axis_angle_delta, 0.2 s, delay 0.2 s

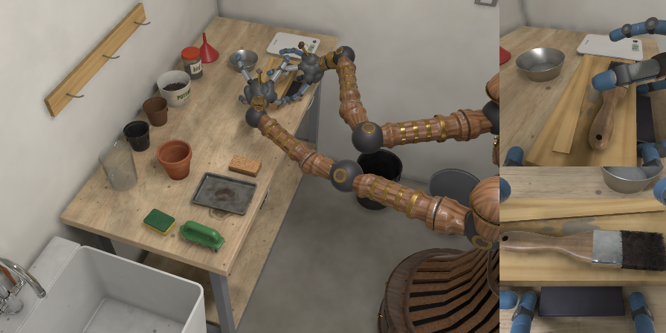R 904 -411 75, 84 0 -54, -38 -71 -60, 190, tips 0 -106 179, 105 0 180, 5 103 180, -103 -5 180. L 967 -313 129, 26 -96 -13, -66 -28 70, 195, tips 0 134 161, 134 0 164, 0 -134 164, -134 0 164. Camera 330 1257 1455, 28 -61 -74, -93 -37 -5

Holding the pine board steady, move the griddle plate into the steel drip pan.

right position: 0.1 0.0 -1.2; rotation: 0.14 -0.98 0.17 0.5; gripper: 17.2; thumb: 0.0 1.0 0.1; index: -1.4 0.0 0.2; middle: -0.5 -1.2 0.2; ring: 1.1 0.5 0.2
left position: 0.1 -0.8 -0.6; rotation: 0.65 0.50 0.57 0.3; thumb: 0.0 -0.4 0.3; index: -0.6 0.0 0.2; middle: 0.0 0.6 0.2; ring: 0.6 0.0 0.2
